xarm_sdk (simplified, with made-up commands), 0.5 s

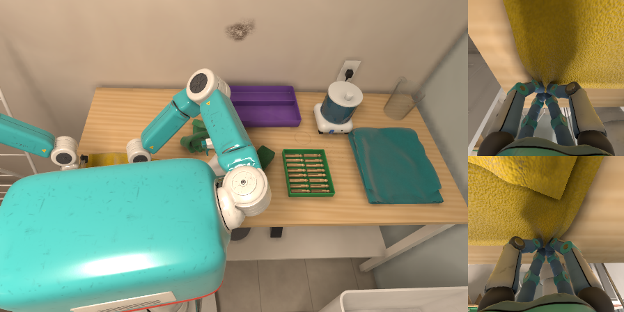R 245 -2 22, -25 4 -97, -79 -59 18, 3, tips 0 -13 121, 6 0 122, 0 4 125, -5 0 127. L 278 212 22, -26 4 -96, 56 -81 -19, 1, tips 0 9 120, 10 0 121, 0 -6 125, -3 0 126. Base. Camera -244 -152 992, 54 -15 -83, -18 -98 7
right.set_servo_cartesian([245.0, -1.7, 21.9, 169.5, 10.5, -55.1])
right.set_gripper_position(21)
right.move_thumb(0.0, -12.7, 121.1)
right.move_index(5.7, 0.0, 121.6)
right.move_middle(0.0, 3.9, 125.3)
right.move_ring(-4.9, 0.0, 126.7)
left.set_servo_cartesian([277.6, 211.6, 22.1, -168.9, 10.9, 36.9])
left.set_gripper_position(9)
left.move_thumb(0.0, 9.0, 120.3)
left.move_index(10.3, 0.0, 121.5)
left.move_middle(0.0, -5.8, 125.3)
left.move_ring(-2.5, 0.0, 126.2)
base.move(0.0, 0.0, 0.0)

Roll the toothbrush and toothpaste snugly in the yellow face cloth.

right.set_servo_cartesian([280.7, -8.2, 84.5, 171.4, 8.3, -54.8])
right.set_gripper_position(0)
right.move_thumb(0.0, 9.8, 105.1)
right.move_index(-27.0, 0.0, 91.8)
right.move_middle(0.0, -36.7, 86.5)
right.move_ring(38.5, 0.0, 86.0)
left.set_servo_cartesian([314.9, 205.7, 85.1, -170.8, 8.8, 36.5])
left.set_gripper_position(0)
left.move_thumb(0.0, -10.8, 104.6)
left.move_index(-22.1, 0.0, 93.6)
left.move_middle(0.0, 34.1, 86.5)
left.move_ring(39.7, 0.0, 87.0)
base.move(-0.2, 0.0, 0.0)
